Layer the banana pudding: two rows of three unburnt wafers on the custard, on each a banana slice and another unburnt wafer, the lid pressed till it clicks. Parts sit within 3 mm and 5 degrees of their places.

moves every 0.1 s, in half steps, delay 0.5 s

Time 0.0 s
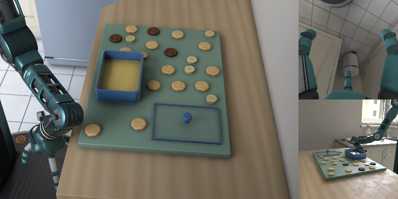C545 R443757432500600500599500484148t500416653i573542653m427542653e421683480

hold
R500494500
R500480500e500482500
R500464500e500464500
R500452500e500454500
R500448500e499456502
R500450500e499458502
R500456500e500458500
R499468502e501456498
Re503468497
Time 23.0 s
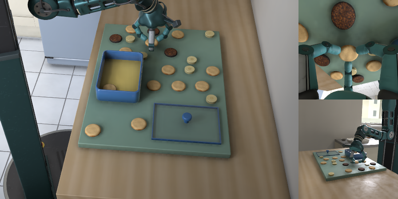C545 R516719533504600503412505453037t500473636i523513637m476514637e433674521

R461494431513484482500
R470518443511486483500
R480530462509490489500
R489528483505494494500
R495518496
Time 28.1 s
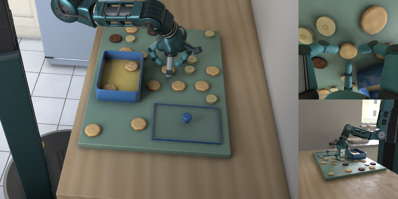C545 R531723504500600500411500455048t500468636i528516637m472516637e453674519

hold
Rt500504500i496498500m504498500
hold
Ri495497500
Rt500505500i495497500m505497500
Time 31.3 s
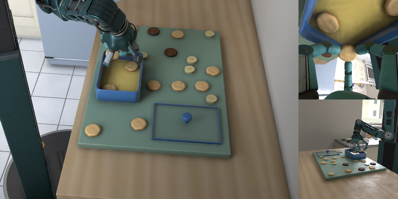C545 R485711505477592532404483479037t500472637i522513636m477514637e438674529

R504518495
R500526500
R499528502i496497498m504497498
R499522502
R500514500t500503498i497498498m503497498
Rt500501499i499499499m501499499
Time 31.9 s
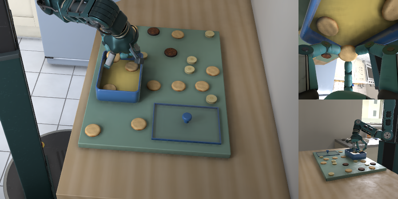C545 R486711503477592532404483479037t500472637i522513636m477514637e440674528

R501502498t500499500i501500500m499500500
Rt500498500i501501500m499501500
Rt500497500i502501500m498501500
Rt500497500i504502500m497502500
hold
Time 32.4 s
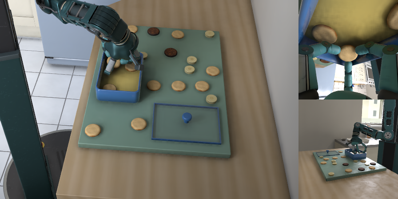C545 R486717503476592532404483479037t500472636i523513636m477514637e439674529

hold
R500498500
R500492500
R503480500498502499500
R513462500495502496500
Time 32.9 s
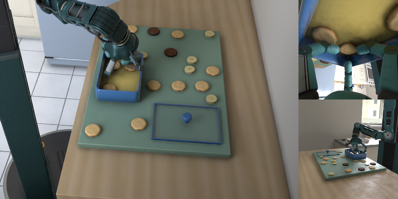C545 R486718503477592532404483479042t500470636i524514636m475515637e439674529

R529452503493502496500
R560456503490502494500
R591470504488502493500
R610488503489502491500
R612504503489504491500
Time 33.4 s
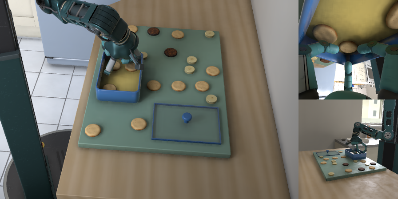C545 R486716503477592532404483479045t500469636i527515637m473516637e439674528

R611514505489504491500
R611518505489502491500t500499500i501501500m499501500
R610520503489502491500
R610522503489504491500
R608524502489504491500
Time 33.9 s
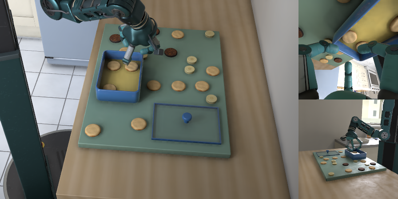C545 R503707503483596524402487483045t500469636i527515637m473516637e446674521

R608526502489502491500
R608528502489502491500
R605530502488504490500
R590530502488504490500
R567528501489502491500
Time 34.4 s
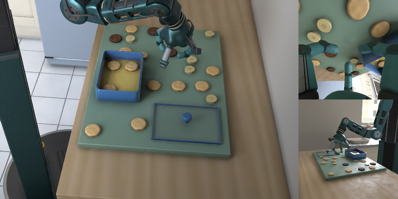C545 R533711504489598515401491486047t500468636i528516637m472516637e462672515

R540524499491502492500
R520520498492502494500
R505512497
hold
R498502499
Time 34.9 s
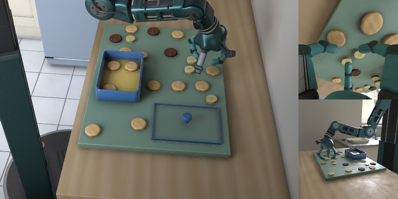C545 R560718505496600505401497489048t500468636i528516637m472516637e480666514

hold
hold
R504500498
R509500495
R508506496
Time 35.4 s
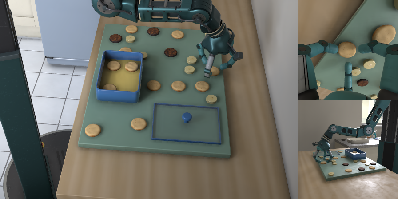C545 R566722504500600500400500490048t500468636i528516637m472516637e483665515

R504512498
R500512500
R500508500
hold
hold
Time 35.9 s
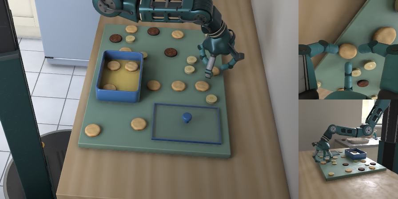C545 R567722504500600500400500490048t500468636i528516637m472516637e484665514

hold
Rt500504500i496498500m504498500
hold
Rt500504500i496497500
Rt500505500i496497500m505497500
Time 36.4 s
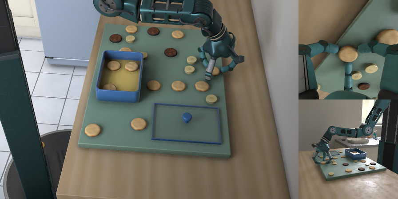C545 R567725504500600500400500490048t500468636i528516637m472516637e484664514

Rt500505500i496497500m505497500
Ri496497500m502499500
Rt500500499i497498498m503498498
Rt500502497i495497496m505497496
R500498500
R496492499
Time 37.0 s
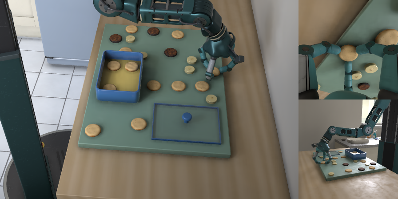C545 R567725504500600500400500490038t500473637i524514637m476514637e484664514

R481484497t500502499
R461478493
R435476490
R412474486
R399474483502500501500
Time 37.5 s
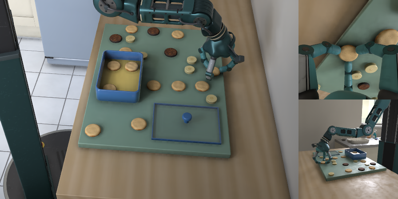C545 R567725504500600500400500490037t500473636i523513637m476514637e484664514

R392476482502500504500
R390478481505502507500
R390478481508502506500
R392480480509502508500
R389480480511502509500
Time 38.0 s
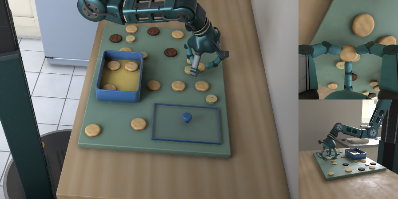C545 R552718501501600500400501490037t500473636i523513637m476514637e473669515

R390482481511502509500
R390482481511502512500
R390484478512502513500
R390488478515502513500
R400494482517504514500
